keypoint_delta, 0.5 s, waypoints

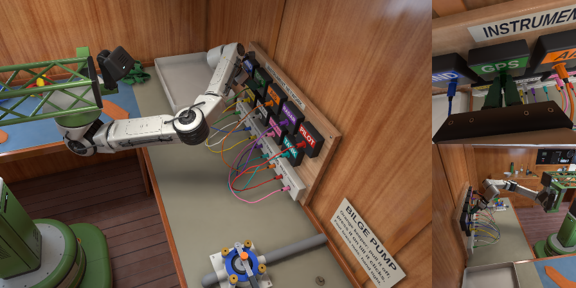R 197 724 1065, 69 68 25, 35 -1 -94, 14. Base. Camera 1865, 4 71 70, 100 -5 0

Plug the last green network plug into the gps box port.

R500501500496499512505499488
